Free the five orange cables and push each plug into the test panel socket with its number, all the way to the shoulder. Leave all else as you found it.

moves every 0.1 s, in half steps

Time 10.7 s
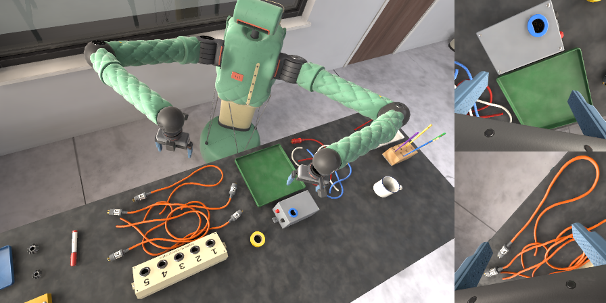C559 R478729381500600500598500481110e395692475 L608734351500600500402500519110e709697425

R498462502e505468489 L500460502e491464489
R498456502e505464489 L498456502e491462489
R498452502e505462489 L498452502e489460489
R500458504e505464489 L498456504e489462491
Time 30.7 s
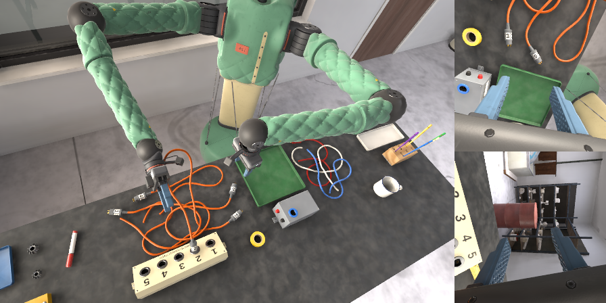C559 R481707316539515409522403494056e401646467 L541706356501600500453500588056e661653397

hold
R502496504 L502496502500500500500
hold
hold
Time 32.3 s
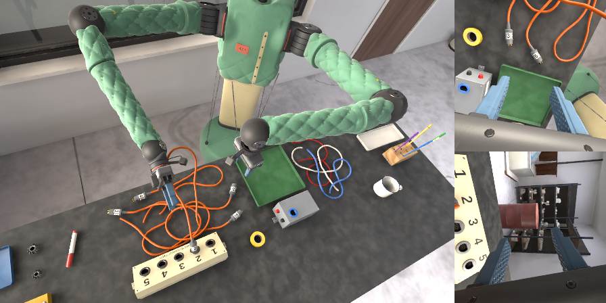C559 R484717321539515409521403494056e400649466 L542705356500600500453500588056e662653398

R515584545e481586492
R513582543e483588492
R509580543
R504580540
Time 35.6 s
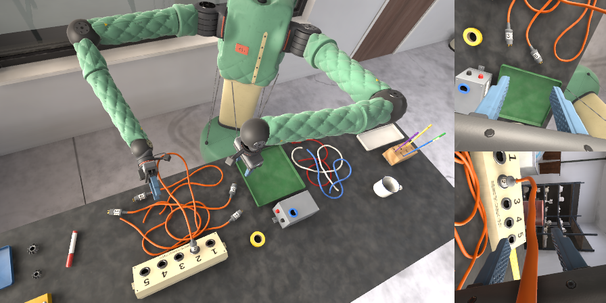C559 R464743338539515409521402494056e383675484 L542705356500600500453500588056e662654398

L462542506508470495500
L445562508512458495500
R502498502 L437574509514448495500e419536472
L429582509515442492500e405542472
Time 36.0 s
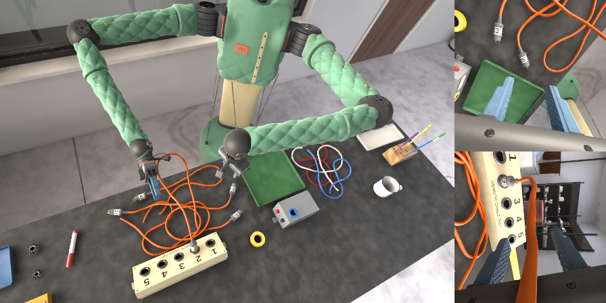C559 R464743339539514409521402494056e383675484 L532716357503600507433497574045e649659393

R504494504 L427582510517440492500e401548474
L425584510517440492500
L423584510515438492500
L423586510515440492500
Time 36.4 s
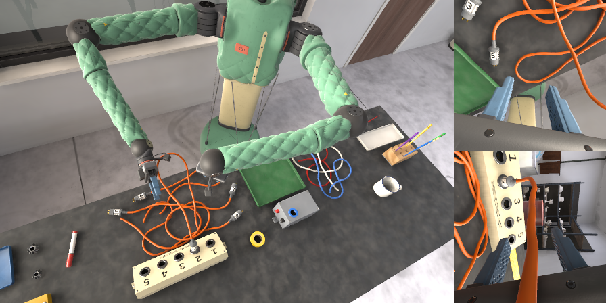C559 R464743339539514409521402494056e383675484 L513737358503597523405495531045e631669389

R504496502 L427582510515444492500e409562491
L437578511512454495500
L447572512508464497500
L465562514506478497500
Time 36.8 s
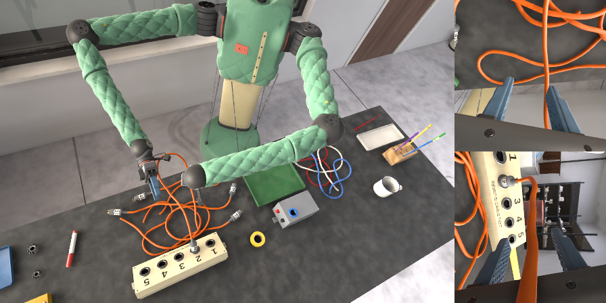C559 R464743339539514409521402494056e383675484 L499755360498594533400499495045e617680388

L477554514502488500500e456542501
L485546514500494500500
L491538511
R502496502 L493526509
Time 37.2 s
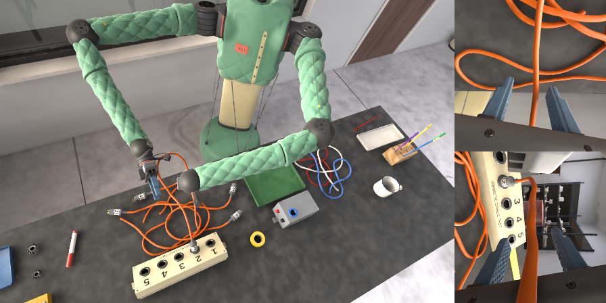C559 R464743339539514409521402494056e383675484 L494766363497594534401501489045e613686388

L497514506500500502461
L500504504
hold
hold
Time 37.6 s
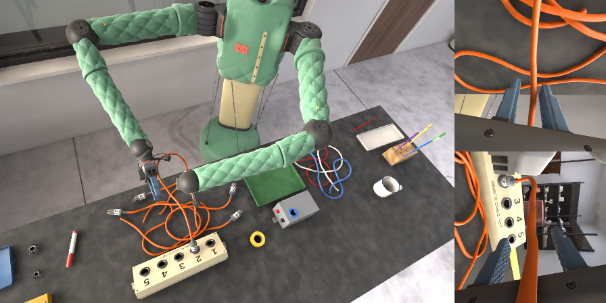C559 R464743339539515409521402494056e383675484 L494769363496594534401500489026e612687388

hold
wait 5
L500496502
hold
hold
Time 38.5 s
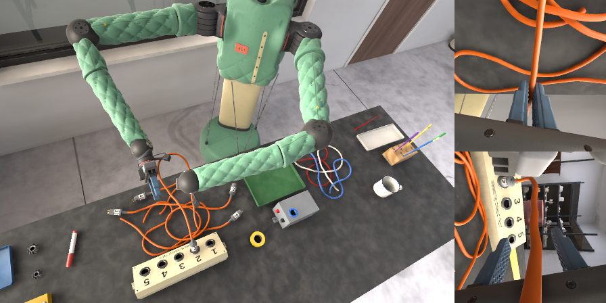C559 R464743339539515409521402494056e383675484 L493769363496594534401500489007e612687388

hold
L519502508488504501500
L537508512476508500500
L552510517468512499500
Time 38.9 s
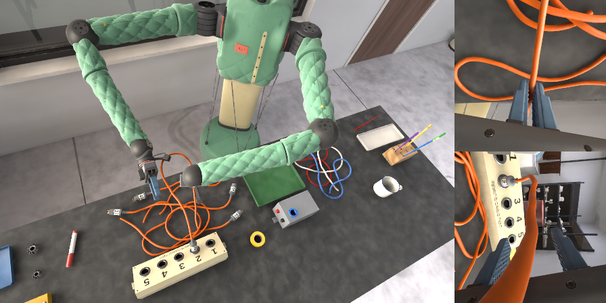C559 R464743338539515409521402494056e383675484 L498770365498597523400499493007e617685388

R504494504 L560512518462514500500e540462500
L562514518458516500500
L564514519456516501500
L562516520462516500500
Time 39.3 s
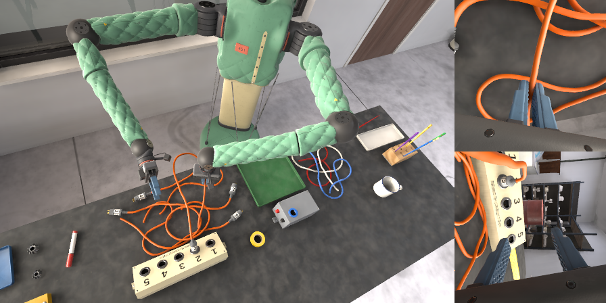C559 R464743339539514409521402494056e383675484 L510774368498600495400498504007e629674388

L556514518468512499500
L548516517476508500500e524488503
L542516516484506500500e520500502
R502496502 L536516514e516510500
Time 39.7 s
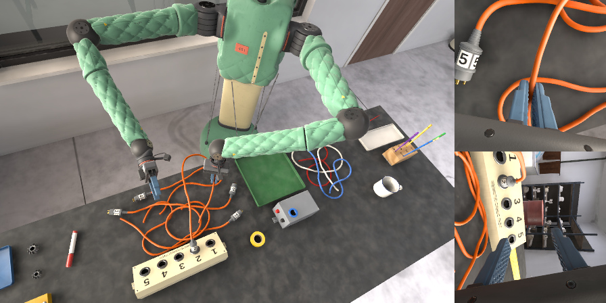C559 R464743339539514409521402494056e383675484 L521778372497597476401500511007e637670389

L530516515
L521512510
L513504507500500500528
L507500505
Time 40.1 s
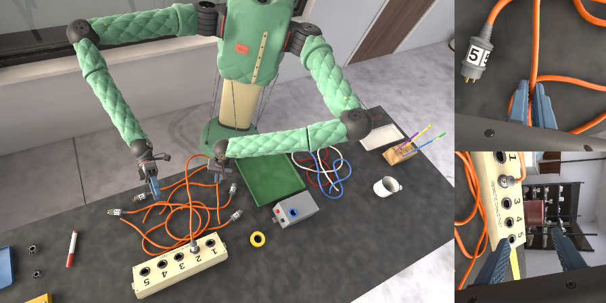C559 R464743339539514409521402494056e383675484 L525781373498597476401500511007e640671390

hold
hold
hold
hold
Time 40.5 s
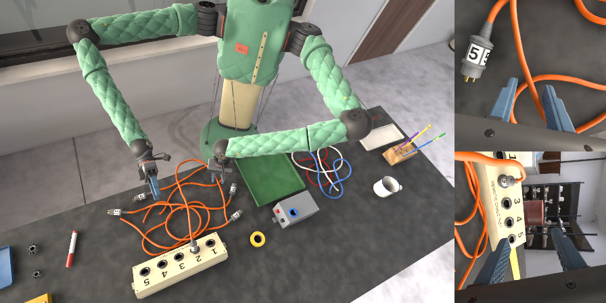C559 R464743339539514409521402494056e383675484 L525781374498597476401500511035e640671390

hold
hold
L502494502
L502476502
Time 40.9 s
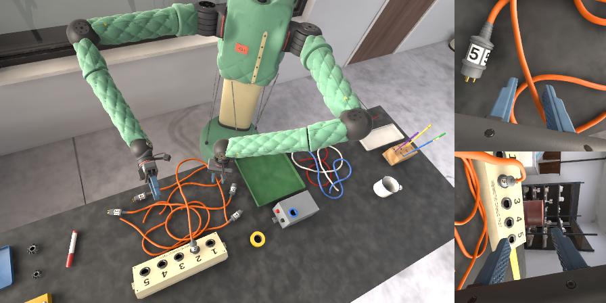C559 R464743339539514409521402494056e383675484 L525780374498597476401500511035e640671390

L502456502500502500500
L502440502500506500500e502474504
L500432502502512498521e500468504
L496422500506522497500e503466506
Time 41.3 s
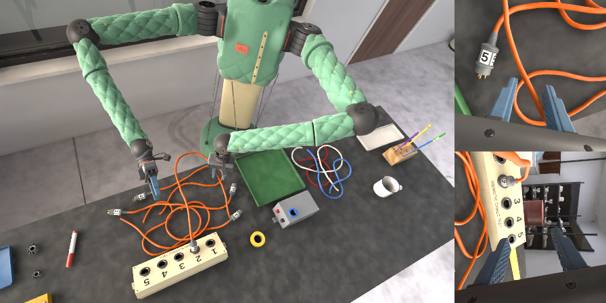C559 R464743339539514409521402494056e383675484 L525767373497597477402501518035e643664391

R504496502 L494418499508532495500e503470506
L492422497509540493500e498478504
L489422495511548493500e498478504
L489424495511552493500e492484503
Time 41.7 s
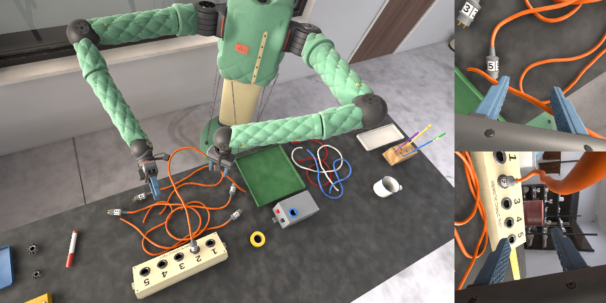C559 R464743339539514409521402494056e383675484 L523752372496599484410503544056e645656393

L490424497511554493500e490490501
L492426497511552493500e484490500
L491426495511550493500
L494438499509544493500
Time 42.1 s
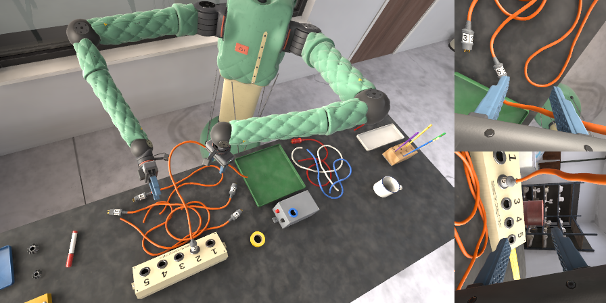C559 R464743339539514409521402494056e383675484 L520735371497600496438502578056e644651394

L496448498507538493500
L498462498506526495500
L498474500504518498500
L500486502
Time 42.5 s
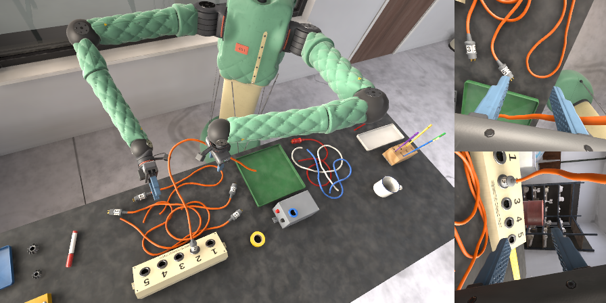C559 R464743339539514409521402494056e383675484 L519728371500600500453500588056e642650394

hold
L504496502500500500500
hold
hold
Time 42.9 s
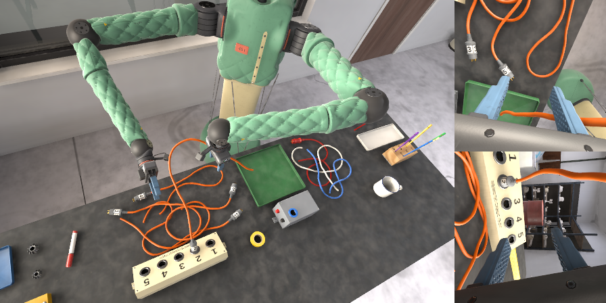C559 R464743339539514409521402494056e383675484 L519728371500600500454500589056e642650394

hold
hold
hold
hold
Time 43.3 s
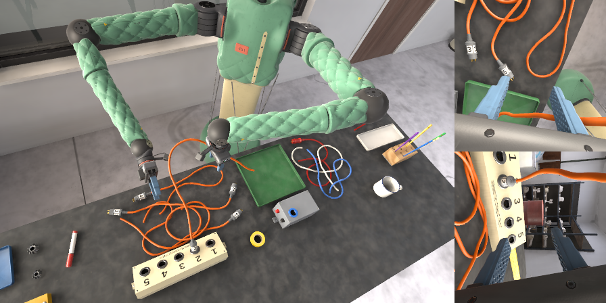C559 R464743339539514409521402494056e383675484 L519728371500600500453500589056e642650394

hold
hold
hold
hold
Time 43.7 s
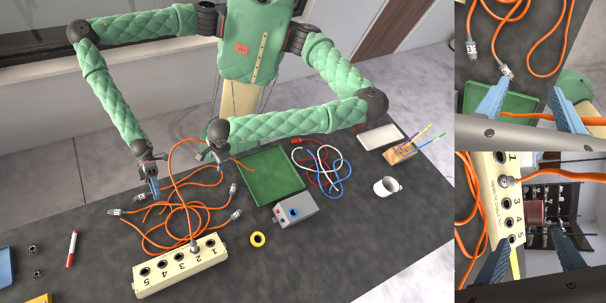C559 R464743339539514409521402494056e383675484 L519728371500600500453500588056e642650394

hold
hold
hold
R477492510 L504472496e488494499
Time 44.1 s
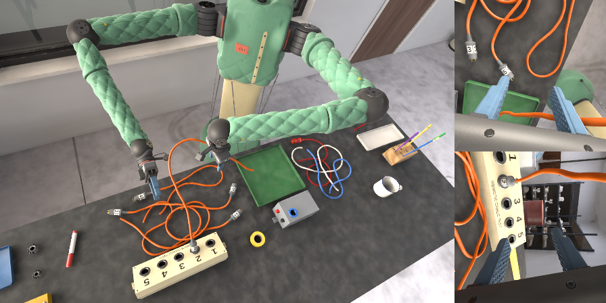C559 R464743339539514409521402494056e383675484 L519728370500600500453500589056e642650394

R450490519 L503444492e488482503
R427486530 L503420490e490478505
R415484533 L503412488e488478505
R405482536 L498402480e481472506
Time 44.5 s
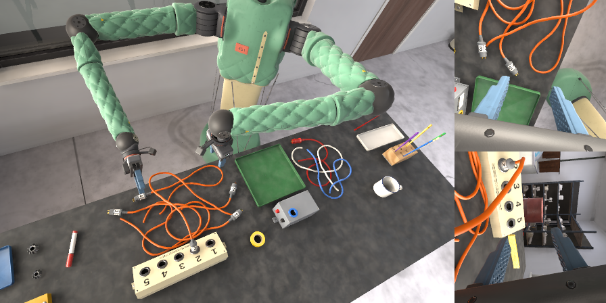C559 R449741344539514409521402494056e377680498 L519713368500600500453500588056e643643396

R402484542 L492400477e470472505
R406480548 L483402476e458474504
R407476554e483494566 L477404474e450474503
R414474559e488474558 L476418478e446480502
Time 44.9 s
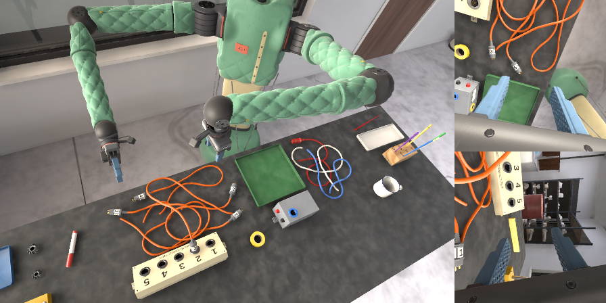C559 R425737355539514409521402494056e371683518 L514690361500600500453500589056e637635398

R422472560e490468555 L478432484e450486501
R431476555e493482551 L485450490e456492501
R446478546e494498541 L491466493
R463484534e497504526 L498484496
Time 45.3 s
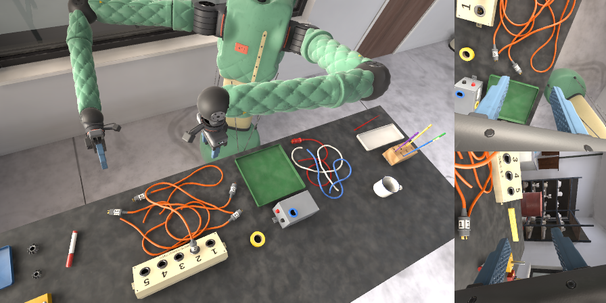C559 R410733367539514409521402494056e369680533 L510680359500600500453500589056e632630400

R476488521e499496510
R491494509e501494492
hold
hold
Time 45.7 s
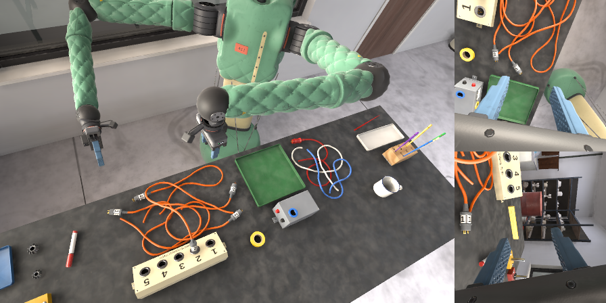C559 R408732368539515409521402494056e368680537 L510680359500600500453500589056e632631400

hold
R495478509499502494540 L478516500
R489460511498504484540 L454538499
R485454512497506470540 L433558497e418536482
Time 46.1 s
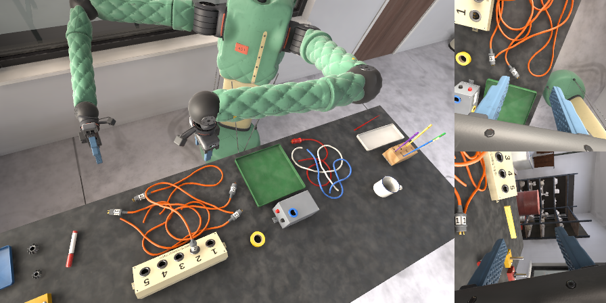C559 R406728369539512409516401494067e368680539 L505685358500600500453500589056e626633398

R489458509498508458540 L421566494e406542484
R493466507497508448522 L415574493e396550485
R496474504496510442500 L413576493e392556489
R496476504496512440500 L411578493e387560494
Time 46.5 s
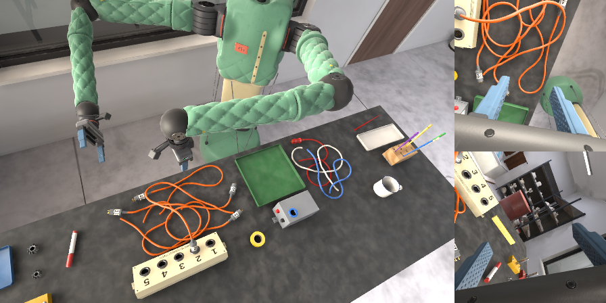C559 R404721370533494406472404496110e368683542 L484703356501600500453500588056e608641396

R496478504496512440500 L409580495e383566498
R494478505494512440500 L407578496e380568504
R494478505494512440500 L411576495e380572510
R492480505494514438500 L411582495e377574519
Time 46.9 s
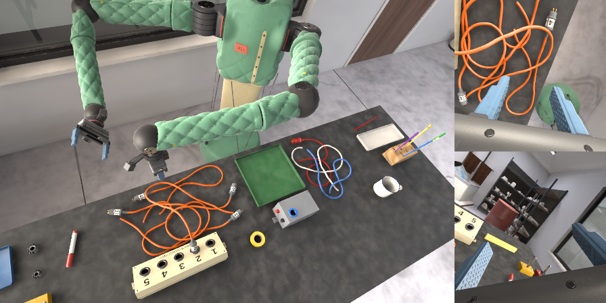C559 R401717371518479404432427504110e368685542 L463721355501600500453500588056e586653397

R490480505492514441500 L417584493
R492480505492514441500 L421590494
R492484505494514440500 L429594493e387590536
R492482505492516439500 L439602494e392596539
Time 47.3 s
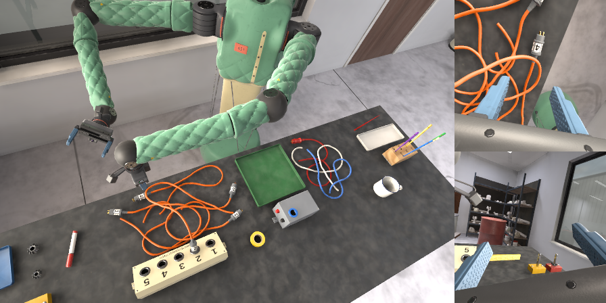C559 R399714372495470405408465516110e368686539 L446742353500600500453500588056e565668402

R491482507492516441500 L453602495e404594542
R493484507492516441500 L470596499e422586538
R490484505492518441500 L482578500
R492486505494518442500 L494554499
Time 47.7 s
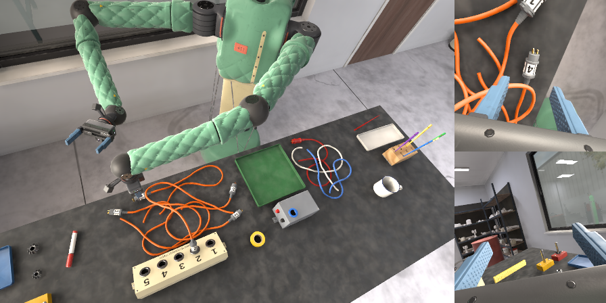C559 R396712373470473409405510529110e368687535 L439762352500600500453500589056e553682407

R491488507494518442500e502496464 L500536500
R491488509492520443500e504494463 L504514502
R491490509492520441500e502496466 L504502504
R489496509494520440500e505498469
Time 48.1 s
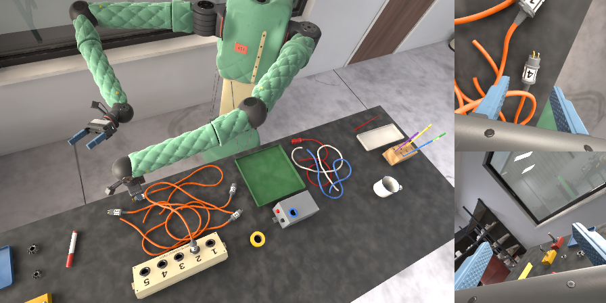C559 R393711374448487416423551539110e369685531 L438766352500600500453500589056e552686407

R489498509496520440500e505494473
R489500511498522442500e503494474
R489502511498522442500e504492477
R489504511498522440500
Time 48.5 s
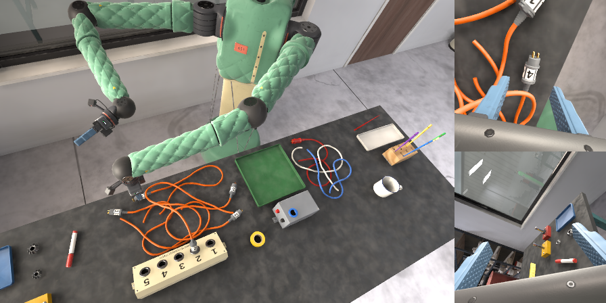C559 R390712376435512425460579547110e369684528 L438766352500600500453500588056e552686407

R491504513498522442500
R491504513500522442500
R493506513502520441500
R495506513504520441500
